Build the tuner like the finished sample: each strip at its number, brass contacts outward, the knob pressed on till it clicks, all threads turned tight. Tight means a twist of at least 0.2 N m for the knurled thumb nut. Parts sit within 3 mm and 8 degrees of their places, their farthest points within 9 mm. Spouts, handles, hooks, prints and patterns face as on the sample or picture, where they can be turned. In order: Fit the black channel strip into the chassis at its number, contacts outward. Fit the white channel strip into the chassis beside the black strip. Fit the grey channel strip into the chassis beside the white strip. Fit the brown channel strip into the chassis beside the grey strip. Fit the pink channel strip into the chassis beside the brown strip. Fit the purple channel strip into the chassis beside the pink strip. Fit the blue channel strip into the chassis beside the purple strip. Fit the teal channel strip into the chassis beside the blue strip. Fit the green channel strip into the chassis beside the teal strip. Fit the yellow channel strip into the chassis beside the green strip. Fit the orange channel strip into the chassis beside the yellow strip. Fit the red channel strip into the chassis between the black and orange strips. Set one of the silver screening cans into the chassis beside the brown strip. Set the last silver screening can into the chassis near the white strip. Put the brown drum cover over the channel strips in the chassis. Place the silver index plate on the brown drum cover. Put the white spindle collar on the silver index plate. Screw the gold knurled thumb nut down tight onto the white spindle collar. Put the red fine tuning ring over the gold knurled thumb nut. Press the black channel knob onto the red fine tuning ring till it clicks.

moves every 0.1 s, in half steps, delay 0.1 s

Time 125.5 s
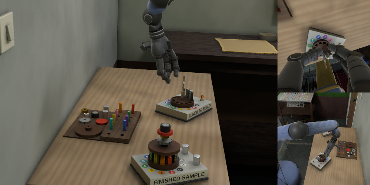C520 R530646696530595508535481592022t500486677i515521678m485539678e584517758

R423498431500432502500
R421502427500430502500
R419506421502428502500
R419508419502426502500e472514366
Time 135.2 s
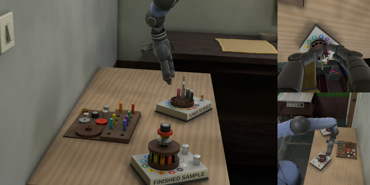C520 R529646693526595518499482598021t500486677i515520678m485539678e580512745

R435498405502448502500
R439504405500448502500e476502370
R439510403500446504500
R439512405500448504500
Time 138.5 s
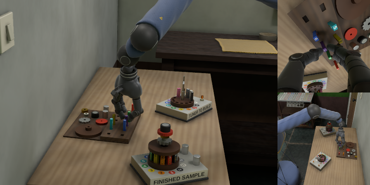C520 R492667645502595532427480565018t500488677i515517679m485539678e564528682

Ri500495499
Ri500495499
Ri500494498
Rt500501499i500494498
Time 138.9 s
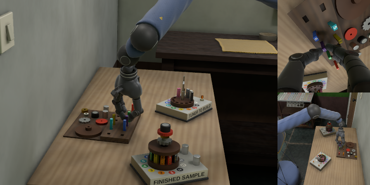C520 R492667645502595532427480565016t500488677i515513679m485539678e564528682

Rt500502499i500493498
hold
R502496498t500504498
R502484498
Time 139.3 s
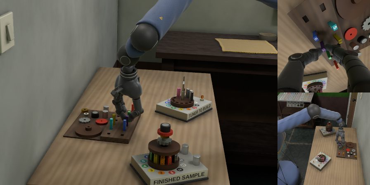C520 R492667645502595532427480565016t500487677i515511678m485539678e564528682

R504470500
R506450504
R510436510500502500500
R524434528500508500500
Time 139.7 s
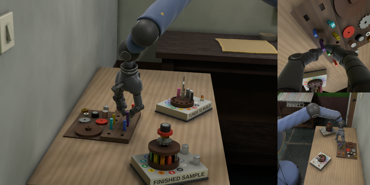C520 R493662645502595532427480565015t500487676i515511679m485539678e566524682

R541442550500514500500
R557454575500522498500
R569462595500528498500
R575470603500532498500
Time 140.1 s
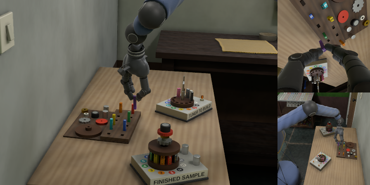C520 R501649656505595531433480572015t500487676i515511679m485539678e570513695

R575478601500532498500e523476612
R577486603500530498500e525482612
R579492601500530498500e527490614
R579502597500532498500
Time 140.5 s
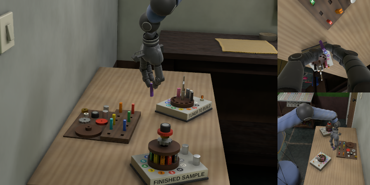C520 R518645678511595528451480585015t500487676i515511679m485539678e577506722

R577512591500528498500
R569524571500520496500
R557528549502512498500
R536524526
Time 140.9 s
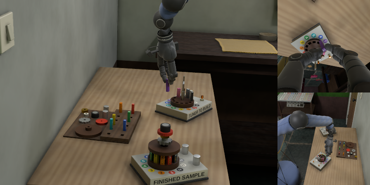C520 R534647697517595525469482593015t500487676i515511679m485539678e584507746

R522518512
R512508504500500498500
hold
hold
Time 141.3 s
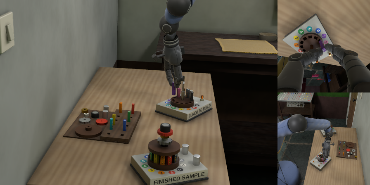C520 R540652701518595525471481594015t500487676i515511679m485539678e585509751

hold
R504502496502500504500
R506506494504502506500
R510508492506502508500
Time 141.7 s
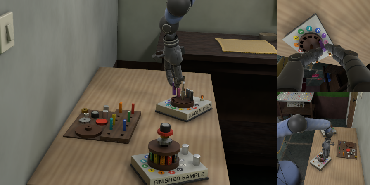C520 R540652701518595525471481594015t500487676i515511679m485539678e585509751

R510510492508502510500
R506514494
R504516498e492508494
R502516500500500502500
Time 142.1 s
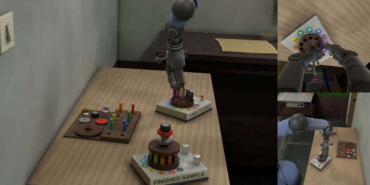C520 R541655700513595529473475593015t500487676i515511679m485539678e583510748

R502512498
R502506498
hold
hold
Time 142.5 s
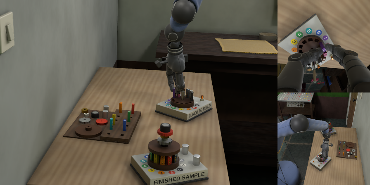C520 R541658700512595529474474593015t500488676i515511679m485539678e582511748

Rt500498501i500503500
Rt500496501
Rt500495501i500503499
Rt500496501i500503499
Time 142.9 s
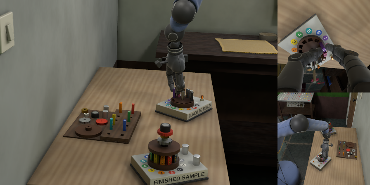C520 R541658700512595529474475593018t500486677i515513679m485539678e582511748

Rt500500501i500504500
Rt500503500i500505501
Rt500506499
Rt500505498
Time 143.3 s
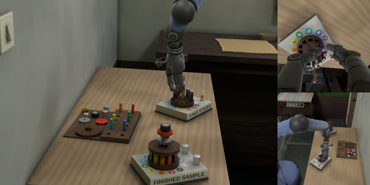C520 R541658700512595529474475593022t500484678i515517678m485539678e582511748

Rt500501499
Ri500501500
Rt500497500
hold
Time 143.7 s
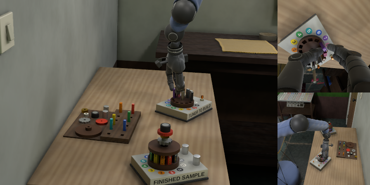C520 R541658700512595529474475593020t500487676i515519679m485539678e582511748

R502496498t500499500
R502486498i500501499
R500474496t500501500
R488460486500502500500
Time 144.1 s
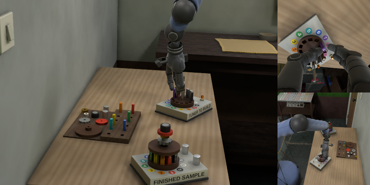C520 R541658700512595529474475593022t500485676i515520679m485539678e583510748

R472450474500508500500
R453454455500530498500
R439464439500556498500
R437476431498574498500
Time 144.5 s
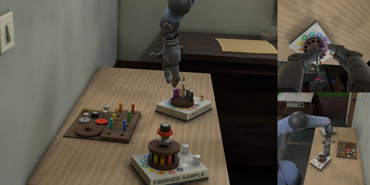C520 R535648695515595527483475595021t500486676i515521678m485539678e583508743

R441486433498582498500e458550471
R447492435498584498500
R449496431498584500500e464558490
R449498431498584500500e476544494
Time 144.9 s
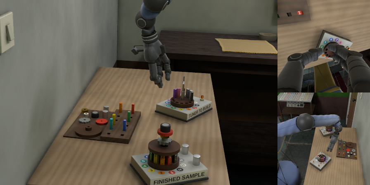C520 R523645682528595515532476591021t500486676i515521678m485539678e574517737

R449500429496584502500e476550506
R451502429496584502500e476566526
R453506431496584502500e476576536
R453508431496586502500e480578540
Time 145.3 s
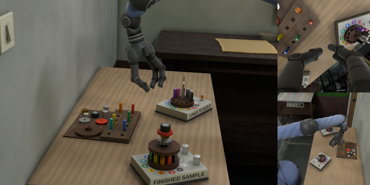C520 R510646664530595492585477548021t500486676i515521678m485539678e569528738

R453508429496586504500
R455512429496586504500
R455514427498584504500
R455522429498578504500
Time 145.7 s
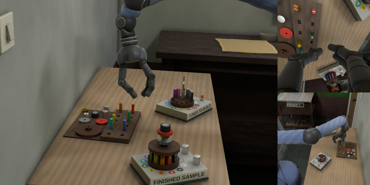C520 R499648649518595475597479487021t500486676i515521678m485539678e565543744

R459530432498566506500
R467538446498546506500
R478542462498524504500
R490536480
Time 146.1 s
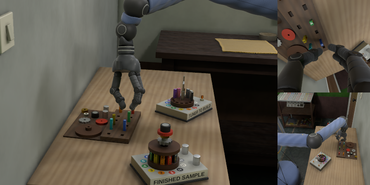C520 R489655635502595470580480443021t500486676i515521678m485539678e561556742

R498524492500502502500
R502510498
hold
hold
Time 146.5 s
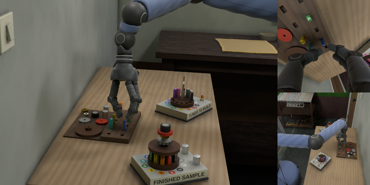C520 R487661633500595470578481440021t500486676i515521678m485539678e560560741

R502506498
R504514498
R506520498
R506522498
